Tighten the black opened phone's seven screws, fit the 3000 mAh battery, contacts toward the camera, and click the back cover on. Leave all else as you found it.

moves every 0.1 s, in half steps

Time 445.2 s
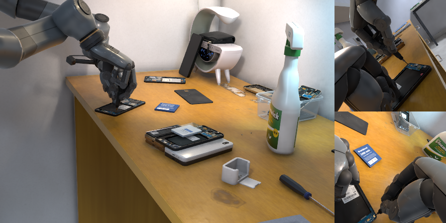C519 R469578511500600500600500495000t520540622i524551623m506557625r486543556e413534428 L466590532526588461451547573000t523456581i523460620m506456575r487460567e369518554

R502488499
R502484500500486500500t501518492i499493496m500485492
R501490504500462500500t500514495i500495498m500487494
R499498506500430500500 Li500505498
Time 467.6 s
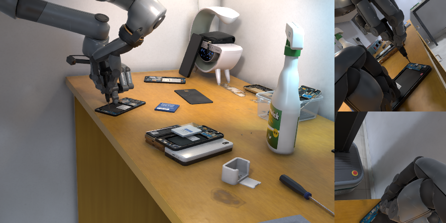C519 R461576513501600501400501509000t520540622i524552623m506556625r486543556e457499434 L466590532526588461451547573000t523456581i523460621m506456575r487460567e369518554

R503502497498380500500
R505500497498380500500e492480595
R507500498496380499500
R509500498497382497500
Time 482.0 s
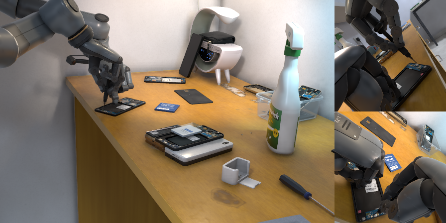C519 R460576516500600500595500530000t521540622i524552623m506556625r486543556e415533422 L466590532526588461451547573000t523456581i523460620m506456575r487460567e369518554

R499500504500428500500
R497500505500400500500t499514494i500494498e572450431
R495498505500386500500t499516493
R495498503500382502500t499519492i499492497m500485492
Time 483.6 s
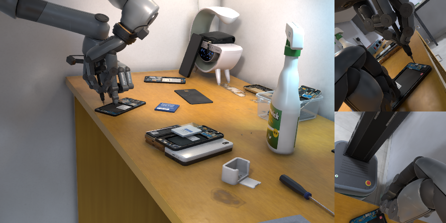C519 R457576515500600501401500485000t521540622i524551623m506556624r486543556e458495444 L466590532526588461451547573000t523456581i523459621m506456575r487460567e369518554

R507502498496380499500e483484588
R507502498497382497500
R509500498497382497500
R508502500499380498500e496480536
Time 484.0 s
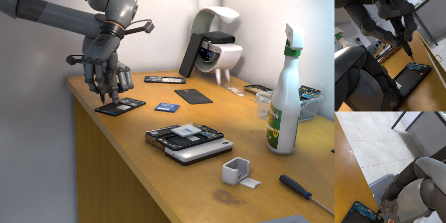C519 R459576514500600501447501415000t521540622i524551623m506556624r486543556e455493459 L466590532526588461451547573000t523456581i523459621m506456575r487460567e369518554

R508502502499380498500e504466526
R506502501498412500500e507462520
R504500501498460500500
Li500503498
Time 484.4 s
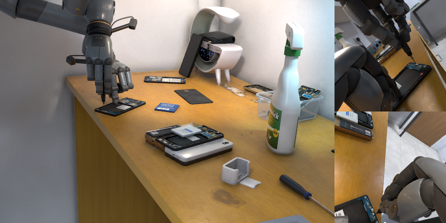C519 R460576514500600500507500400000t521540622i524551623m506556624r486543556e456486463 L466590532526588461450547573000t523456581i523459621m506456575r487460567e369518554

R502502500t498514494i500495497m500487493
L498514500
L498512500i500503498
Li500504498
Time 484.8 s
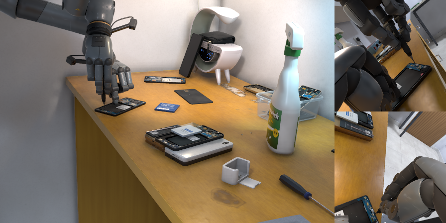C519 R460576514500600500507500400000t521540622i524552623m506556624r486543556e456486463 L466590532526588461451547573000t524456581i523460620m506456575r487460567e369518554

hold
hold
Li500504498
Li500505498
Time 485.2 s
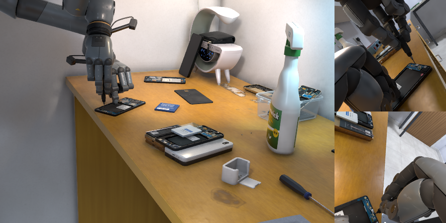C519 R460576514500600500507500400000t521540622i524552623m506556624r486543556e456486463 L466590532526588461450547573000t524456581i523460620m506456575r487460567e369518554

hold
hold
hold
Li500504497
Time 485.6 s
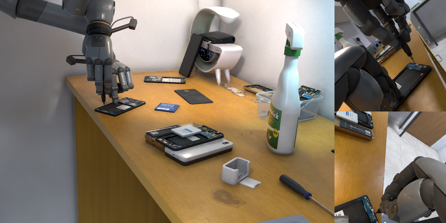C519 R460576514500600500507500400000t521540622i524552623m506556624r486543556e456486463 L466590532526588461450547573000t523457581i523460621m506456575r487460567e369518554

hold
Li500504498
hold
hold
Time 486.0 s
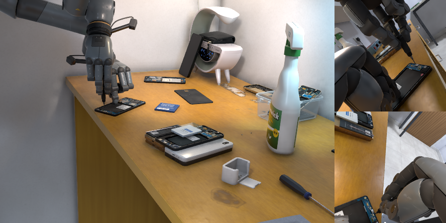C519 R460576514500600500507500400000t521540622i524552623m506556624r486543556e456486463 L466590532526588461450547573000t523456581i523461620m506456575r487460567e369518554

hold
R500504498
R500506498
R499508498 Li500503498
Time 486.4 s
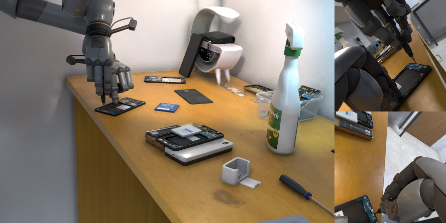C519 R459577514500600500507500400000t521540622i524552623m506556624r486543556e456487463 L466590532526588461450547573000t523456581i523460620m506456575r487460567e369518554

R499508498
R500508498
R500506500
R500504500
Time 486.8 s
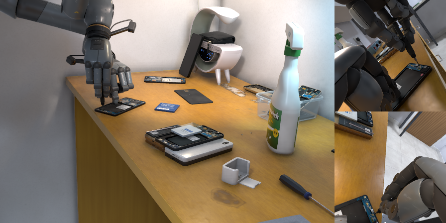C519 R459578513500600500507500400000t521540622i524552623m506556624r486543556e456487462 L466590532526588461450547573000t523456581i523461620m506456575r487460567e369518554

hold
hold
Li500503498
hold
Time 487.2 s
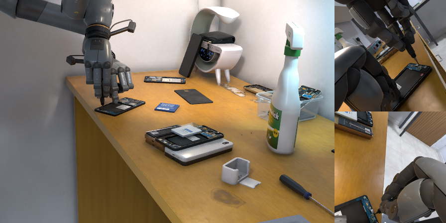C519 R459578513500600500507500400000t521540622i524552623m506556624r486543556e456487462 L466590532526588461451547573000t523456581i523461620m506456575r487460567e369518554

Li500503498
Li500504498
hold
Li500504498
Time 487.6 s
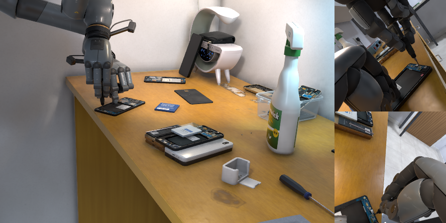C519 R459578513500600500507500400000t521540622i524552623m506556624r486543556e456487462 L466590532526588461451547573000t524456581i523462619m506456575r487460567e369518554

Li500504498
hold
Li500504498
hold
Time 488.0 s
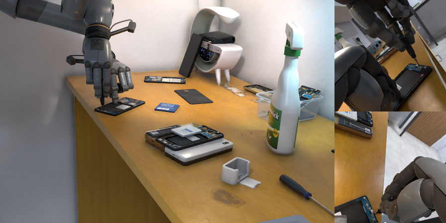C519 R459578513500600500507500400000t521540622i524552623m506556624r486543556e456487462 L466590532526588461450547573000t523456581i523462619m506456575r487460567e369518554

hold
hold
hold
hold
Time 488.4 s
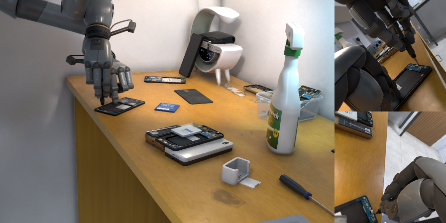C519 R459578513500600500507500400000t521540622i524552623m506556624r486543556e456487462 L466590532526588461450547573000t523456581i523462619m506456575r487460567e369518554

hold
hold
hold
R500504500500530500500
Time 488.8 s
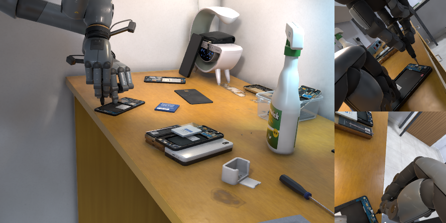C519 R459578513500600500504500400000t521540622i524552623m506556624r486543556e456487462 L466590532526588461450547573000t523456581i523462619m506456575r487460567e369518554

R498506501500564500500
R498506501500592502500t498515494i499494498
R496506501500608502500t499518492i499492497m500486492e501516480
R496506501500614502500t499520491i499491496m500484491
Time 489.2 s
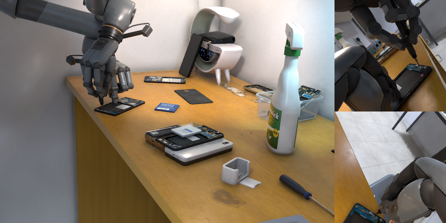C519 R457578514500600500439500420000t521540622i524552623m506556624r486543556e455491460 L466590532526588461451547573000t523456581i523462619m506456575r487460567e369518554

R497506503501616502500t499522490
R499508506501618502500i499491496e516512432
R499508506500618502500e517508420 Li500503499
R501506506500618502500e514508407
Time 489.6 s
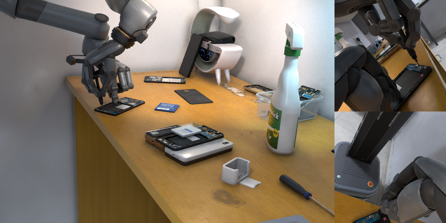C519 R456579515500600500400500494000t521540622i524552623m506556624r486543556e459493447 L466590532526588461451547573000t523456581i523462619m506456575r487460567e369518554

R502508507502618500500
R505508505502618500500e505500394 Li500502498
R505508503501614502500e500494403 Li500503498
R507508504501604502500 Li500502499
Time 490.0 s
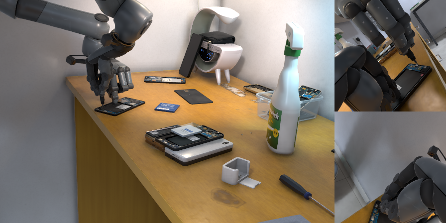C519 R457579516501600500429501570000t521540622i524552623m506556624r486543556e460493426 L466590532526588461451547573000t523456581i523462619m506456575r487460567e369518554

R505508503502594500500
R503510503502588500500e472528436
R504508501501584502500e455556438
R504508499501584502500e441574447 Li500502499
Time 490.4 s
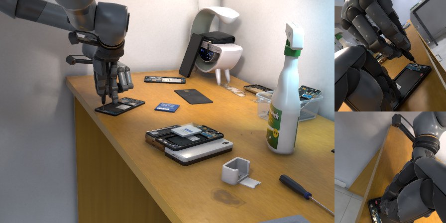C519 R458579517500600499485501599000t521540622i524552623m506556624r486543556e455497413 L466590532526588461451547573000t523456581i523461620m506456575r487460567e369518554

R506508501500588500500e421592461
R506508501500600498500e399608476
R511508498500610498500e387610500 Li500501499
R511508496500616500500e389600527
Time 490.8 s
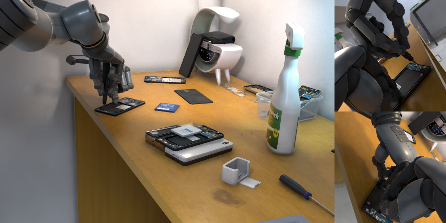C519 R459579517499600500555500583000t521540622i524552623m506556624r486543556e436518408 L466590532526588461451547573000t523456581i523460620m506456575r487460567e369518554

R510508494500618500500e399584554
R508508494499618498500e411566573
R503508495499596498500e433544573 L498514501i500502499
R500508498499552498500
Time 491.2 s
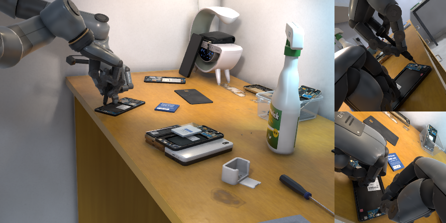C519 R460579517500600501597500524000t521540622i524552623m506556624r486543556e418531421 L466590532526588461451547573000t524456581i523460620m506456575r487460567e369518554

L500514500i500503499
hold
Li500504498
hold
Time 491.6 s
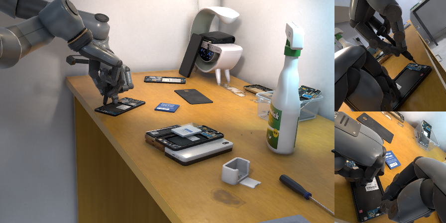C519 R460579516501600500598499521000t521540622i524552623m506556624r486543556e417532423 L466590532526588461451547573000t523456581i523461620m506456575r487460567e369518554

hold
R500508500500500502500 L498512501
hold
hold
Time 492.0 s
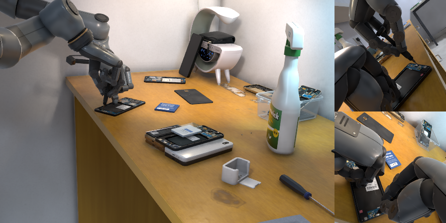C519 R460579516500600500598500521000t521540622i524552623m506556624r486543556e417532423 L466590532526588461451547573000t523456581i523461620m506456575r487460567e369518554

hold
hold
L500514500
R502502500
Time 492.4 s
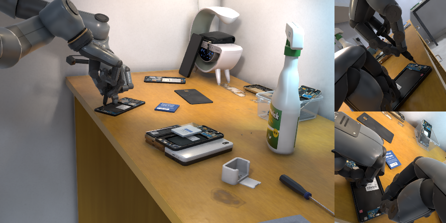C519 R460579516500600500598500521000t521540622i524552623m506556624r486543556e417532423 L466590532526588461451547573000t523456581i523461620m506456575r487460567e369518554

R502492499
R502486500500488500500
R501488504500466500500t498516494i499494498m500487493 L498512501
R499496504498438500500t498514495i500495498
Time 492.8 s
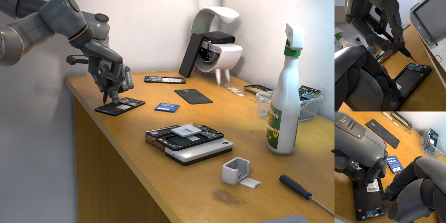C519 R460576517500600500593500538000t521540622i524552623m506556624r486543556e419531420 L466590532526588461451547573000t523456581i523461620m506456575r487460567e369518554

R499498504498408500500t498515494i500494497e565454435
R497498505500390500500t499518492i499493497m500486493
R495498505502382500500t499521490i499491496m500485491
R493498502502386500500t499522490m500484491
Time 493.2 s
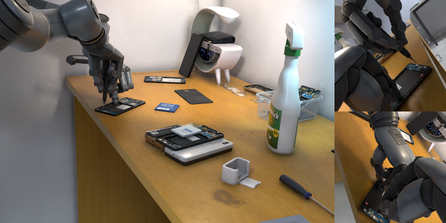C519 R458576517501600499537500593000t521540622i524552623m506556624r486543556e435519408 L466590532526588461451547573000t523456581i523461620m506456575r487460567e369518554

R496498501502398500500
R498498501500406502500
R500498500500410502500
R500498498500412502500
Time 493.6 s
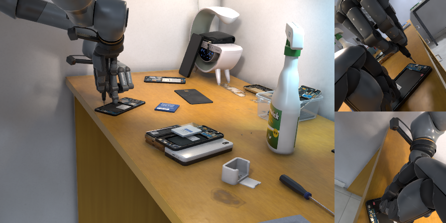C519 R458576517501600500470500595000t521540622i524552623m506556624r486543556e454498411 L466590532526588461451547573000t523456581i523461620m506456575r487460567e369518554

R499500498498412501500
R497498497500404502500
R496498499500394502500
R499498498500388502500
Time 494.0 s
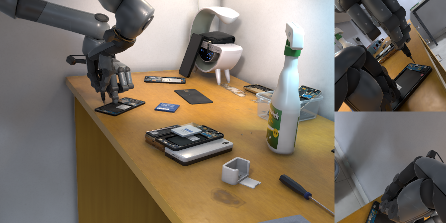C519 R457576516501600500414501552000t521540622i524551623m506556624r486543556e460494425 L466590532526588461451547573000t523456581i523461619m506456575r487460567e369518554

R500500498498384501500
R501500496498382500500
R503502497498380500500e488492604 Li500502499
R505502495498380500500
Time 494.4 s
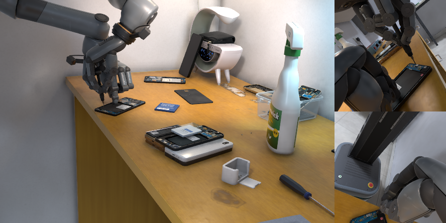C519 R457576515500600501405500468000t521540622i524551623m506556624r486543556e458494446 L466590532526588461451547573000t523456581i523461620m506456575r487460567e369518554

R507500496496380499500e482484582 L498514500
R507500498497380497500
R508502500499380498500 L498512500
R508504500499380498500e496480532
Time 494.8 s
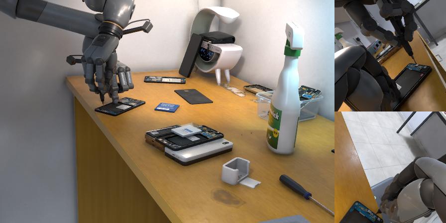C519 R458576514500600501453501412000t521540622i524551623m506556624r486543556e455491460 L466590532526588461451547573000t523456581i523461620m506456575r487460567e369518554

R510502502499386498500
R505500503498426500500
R502500500498472500500
Rt499520491i499492496m500485492
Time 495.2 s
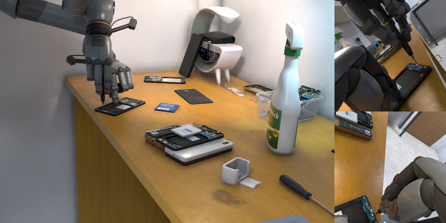C519 R459576514499600500507500400000t521540622i524551623m506556624r486543556e456488462 L466590532526588461451547573000t523456581i523461620m506456575r487460567e369518554

Rt498514494i500495498m500488494
hold
hold
hold
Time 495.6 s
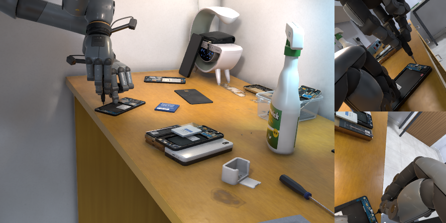C519 R459576514500600500507500400000t521540622i524552623m506556625r486543556e456488462 L466590532526588461451547573000t523456581i523461620m506456575r487460567e369518554

R502504500
R504508501
R502510500
R500508498
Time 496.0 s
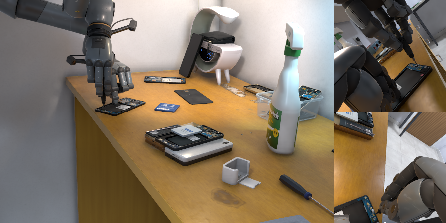C519 R459578514500600500506500400000t521540622i524552623m506556625r486543556e456488462 L466590532526588461451547573000t523456581i523461620m506456575r487460567e369518554

R500508498
R500508498
hold
hold
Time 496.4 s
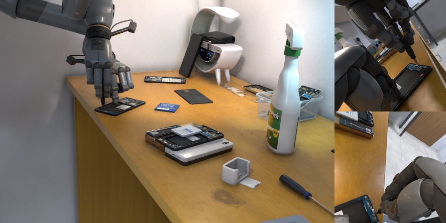C519 R459579514500600500506500400000t521540622i524552623m506556625r486543556e455489462 L466590532526588461451547573000t523456581i523461620m506456575r487460567e369518554

hold
hold
hold
R502498500
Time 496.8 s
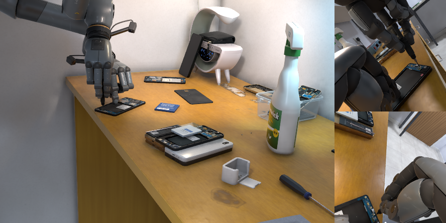C519 R459579514500600500506500400000t521540622i524552623m506556625r486543556e455489462 L466590532526588461451547573000t523456581i523461620m506456575r487460567e369518554

R502494500
R502494500
R500498500
R500504500
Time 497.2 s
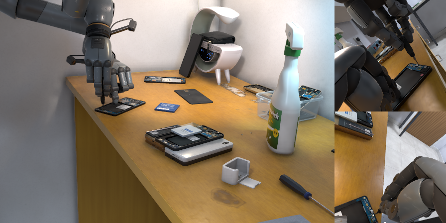C519 R459578514500600500506500400000t521540622i524552623m506556625r486543556e456488462 L466590532526588461451547573000t523456581i523461620m506456575r487460567e369518554

R500506500
R500508500
hold
hold
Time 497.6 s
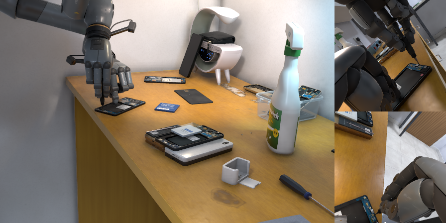C519 R459578514500600500506500400000t521540622i524552623m506556625r486543556e456489462 L466590532526588461451547573000t523456581i523461620m506456575r487460567e369518554

R502504500t498517493i499493497m500486493
Rt498515495i500494498m500488494
Rt498516493m500487493
Rt498515494m500488494
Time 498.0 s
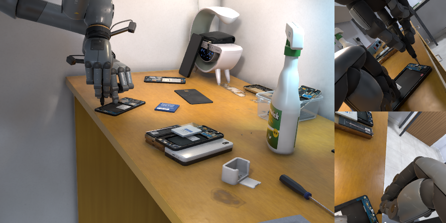C519 R459578514500600500506500400000t521540622i524552623m506556625r486543556e456489462 L466590532526588461451547573000t523456581i523461620m506456575r487460567e369518554

Rt498518492i499493497m500486493
R502498500t498515494i500494497m500488493
R502494500 Li500502499
hold
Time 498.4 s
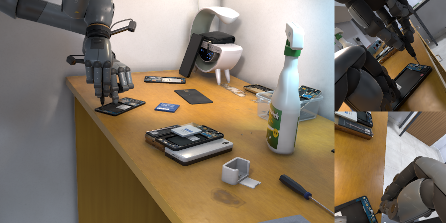C519 R459578513500600500506500400000t520540622i524552623m506556624r486543556e456489461 L466590532526588461451547573000t523456581i523461620m506456575r487460567e369518554

Rm500488494
R502504500
R502506500
R502506500
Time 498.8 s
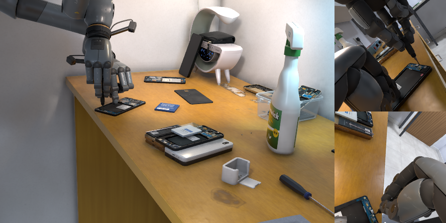C519 R459578513500600500506500400000t520540622i524552623m506556625r486543556e456489461 L466590532526588461451547573000t523456581i523461620m506456575r487460567e369518554

R502506500
hold
Rt498516493m500487493
Rt499518492i499493497m500486493
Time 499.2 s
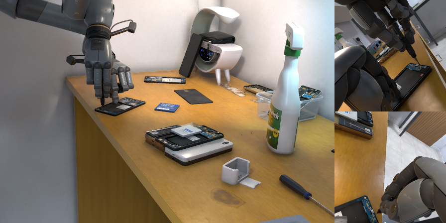C519 R459578513500600500506500400000t521540622i524552623m506556624r486543556e456489462 L466590532526588461451547573000t523456581i523461620m506456575r487460567e369518554

Rt499521491i499491497m500485492
Rt499522490i499491496m500484491
hold
hold
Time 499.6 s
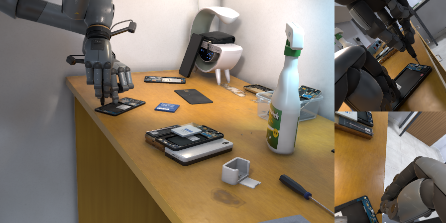C519 R459579513500600500506500400000t521540622i524552623m506556624r486543556e456489461 L466590532526588461451547573000t523456581i523461620m506456575r487460567e369518554

hold
hold
hold
hold
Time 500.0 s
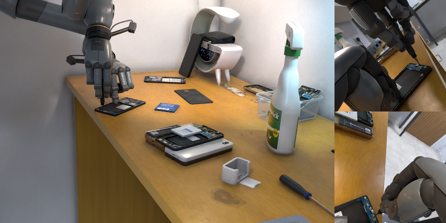C519 R459579513500600500506500400000t521540622i524552623m506556624r486543556e456489461 L466590532526588461451547573000t523456581i523461620m506456575r487460567e369518554

Rt499519491i499492496m500485492
Rt499522490i499491496m500484492
Rt498517493i499493497m500486493
Rt498515494i500494498m500487494
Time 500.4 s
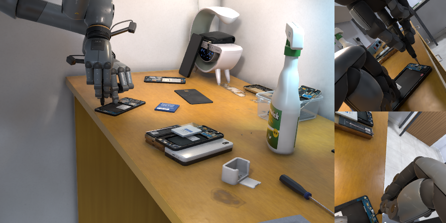C519 R459579513500600500506500400000t521540622i524552623m506556625r486543556e456489461 L466590532526588461451547573000t523456581i523461620m506456575r487460567e369518554

Rt498518493i499492497m500486493
Rt499520491i499491496m500484492
Rt499522490i499490496m500484491
R500502500500508500500
